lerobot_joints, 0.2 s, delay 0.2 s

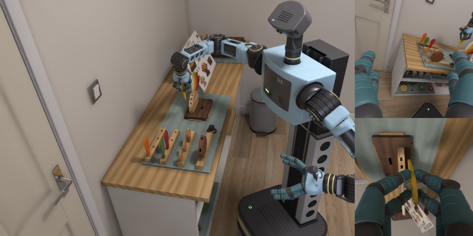R joints 79 76 -74 111 73 -115 63, 402 -432 243, -12 -39 -91, 85 -51 11, 1, tips 19 -10 130, 19 7 131, -19 7 130, -19 -10 130. L joints -34 35 64 117 126 -84 52, 340 394 322, 63 -74 -23, -66 -67 35, 112, tips 19 66 131, 19 -66 131, -19 -66 131, -19 66 131. Torso joints 715. Base. Camera 824 1017 1125, -20 -79 -58, -94 32 -10
{"right_j1.pos": 79.3, "right_j2.pos": 76.0, "right_j3.pos": -74.2, "right_j4.pos": 111.4, "right_j5.pos": 73.3, "right_j6.pos": -114.6, "right_j7.pos": 63.2, "right_grip.pos": 1, "right_thumb_x.pos": 18.6, "right_thumb_y.pos": -10.1, "right_thumb_z.pos": 130.4, "right_index_x.pos": 18.6, "right_index_y.pos": 6.9, "right_index_z.pos": 130.8, "right_middle_x.pos": -18.6, "right_middle_y.pos": 7.5, "right_middle_z.pos": 130.0, "right_ring_x.pos": -18.6, "right_ring_y.pos": -9.8, "right_ring_z.pos": 130.1, "left_j1.pos": -34.0, "left_j2.pos": 35.2, "left_j3.pos": 64.2, "left_j4.pos": 117.2, "left_j5.pos": 125.7, "left_j6.pos": -84.3, "left_j7.pos": 51.7, "left_grip.pos": 100, "left_thumb_x.pos": 18.6, "left_thumb_y.pos": 66.1, "left_thumb_z.pos": 131.0, "left_index_x.pos": 18.6, "left_index_y.pos": -66.2, "left_index_z.pos": 131.0, "left_middle_x.pos": -18.6, "left_middle_y.pos": -66.2, "left_middle_z.pos": 131.0, "left_ring_x.pos": -18.6, "left_ring_y.pos": 66.2, "left_ring_z.pos": 131.0, "t1.pos": 714.6, "forward.pos": 0.0, "left.pos": 0.0, "turn_left.pos": 0.0}

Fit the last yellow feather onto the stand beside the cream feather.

{"right_j1.pos": 81.6, "right_j2.pos": 85.6, "right_j3.pos": -77.4, "right_j4.pos": 116.8, "right_j5.pos": 74.7, "right_j6.pos": -114.8, "right_j7.pos": 59.6, "right_grip.pos": 0, "right_thumb_x.pos": 18.6, "right_thumb_y.pos": -1.3, "right_thumb_z.pos": 126.8, "right_index_x.pos": 18.6, "right_index_y.pos": -8.4, "right_index_z.pos": 123.1, "right_middle_x.pos": -18.6, "right_middle_y.pos": -4.7, "right_middle_z.pos": 124.8, "right_ring_x.pos": -18.6, "right_ring_y.pos": 3.1, "right_ring_z.pos": 123.8, "left_j1.pos": -34.0, "left_j2.pos": 35.3, "left_j3.pos": 64.0, "left_j4.pos": 117.2, "left_j5.pos": 125.6, "left_j6.pos": -84.2, "left_j7.pos": 51.7, "left_grip.pos": 100, "left_thumb_x.pos": 18.6, "left_thumb_y.pos": 66.1, "left_thumb_z.pos": 131.0, "left_index_x.pos": 18.6, "left_index_y.pos": -66.2, "left_index_z.pos": 131.0, "left_middle_x.pos": -18.6, "left_middle_y.pos": -66.2, "left_middle_z.pos": 131.0, "left_ring_x.pos": -18.6, "left_ring_y.pos": 66.2, "left_ring_z.pos": 131.0, "t1.pos": 714.7, "forward.pos": 0.0, "left.pos": 0.0, "turn_left.pos": 0.0}
